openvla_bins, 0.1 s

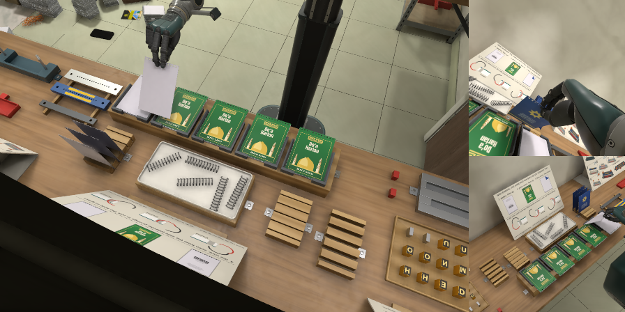R -201 -259 853, -27 93 26, -26 19 -95, 0, tips 15 41 124, 24 52 125, 6 52 125, -10 42 57, -22 41 52. Base. Camera 817, 1 -49 -87

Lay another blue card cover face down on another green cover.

138 125 135 115 122 131 0 128 128 128 128 128 128 128 128 128 128 128 128 128 128 128 128 128 128
